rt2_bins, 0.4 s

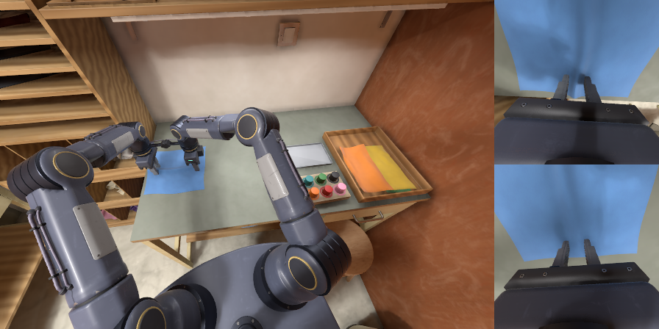R 585 19 14, 0 0 -100, 97 -23 0, 29. L 626 194 13, 0 0 -100, -97 24 0, 29. Base. Camera 43 -25 674, 57 -21 -80, -34 -94 0

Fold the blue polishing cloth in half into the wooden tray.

0 128 128 128 128 128 128 206 128 128 128 128 128 128 208 128 128 128
